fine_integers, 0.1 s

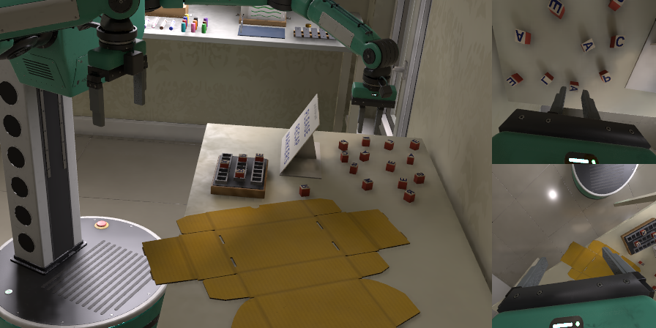R 459 -351 274, 0 0 -100, 0 100 0, 110. L 745 330 50, -1 1 -100, -92 -39 0, 31. Base. Camera 1163 -1231 754, -39 79 -47, 88 47 6
45933,-35117,27435,-2,-31392,-19,11000,74467,33018,5014,-26156,17363,148,3080,0,0,0

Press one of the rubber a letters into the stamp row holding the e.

45912,-35114,27437,-2,-31390,-37,11000,74421,33044,4996,-26119,17417,146,3080,3,-1,2
